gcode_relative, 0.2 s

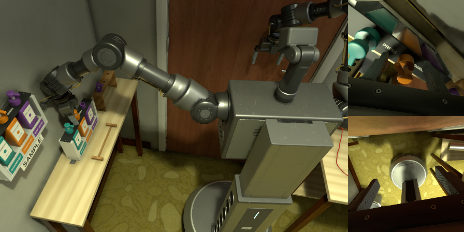R 452 -68 290, 0 0 -100, 0 -100 0, 110. L 163 807 173, 6 -14 -99, 95 30 1, 68. Base. Camera -594 379 1107, 64 -1 -77, 2 -100 3

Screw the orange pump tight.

T2 G91 G1 X0.4 Y-0.8 Z-0.4 A0.0 B0.3 C6.4 S67.9
